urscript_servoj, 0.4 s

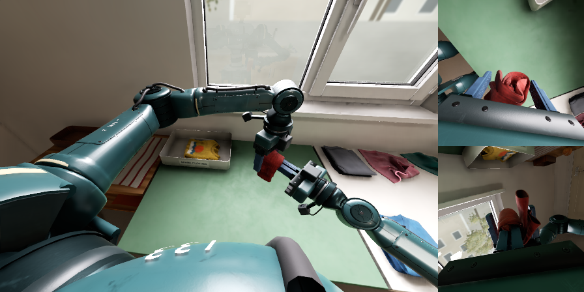R joints 40 50 -66 118 114 -1 121, 448 -12 296, 46 89 0, -89 46 -2, 4. L joints 88 16 -83 89 88 -96 137, 458 12 278, 0 -1 -100, 89 -45 0, 80. Torso joints 470. Base. Head 22 42. Camera 107 31 625, 69 28 -67, 38 -93 0
servoj([0.7015, 0.8642, -1.1442, 2.0655, 1.9904, -0.0123, 2.1111]) # right
rq_move(246) # right
servoj([1.5325, 0.2713, -1.4561, 1.5552, 1.5384, -1.6709, 2.3873]) # left
rq_move(69) # left
set_torso([0.470])
set_base([0.000, 0.000, 0.0000])
set_head([0.3855, 0.7320])

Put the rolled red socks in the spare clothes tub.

servoj([0.7010, 0.8642, -1.1437, 2.0655, 1.9914, -0.0125, 2.1122]) # right
rq_move(254) # right
rq_move(80) # left
set_head([0.3836, 0.7322])
